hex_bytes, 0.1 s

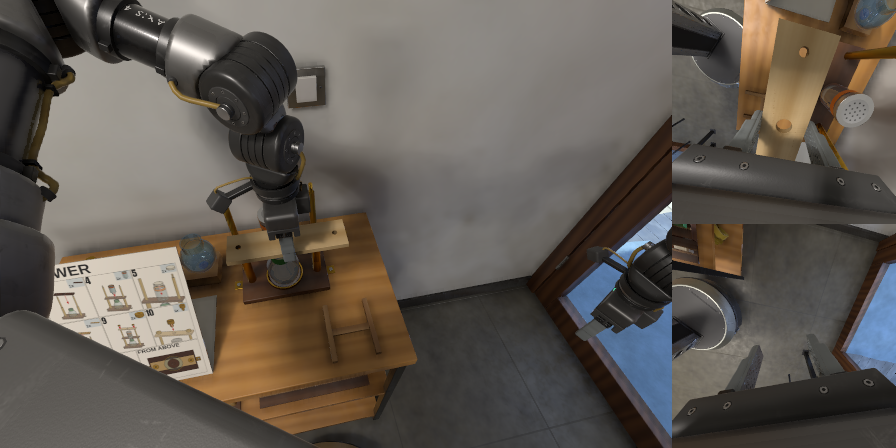R 519 623 270, 0 100 0, 81 0 59, 62. L -86 450 349, 1 100 0, -19 0 98, 57. Base. Head 21 49. Camera 746, 0 76 65, 100 0 0

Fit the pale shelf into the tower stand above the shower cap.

8008008008008008006F385384D74A80080080091B800800800800800
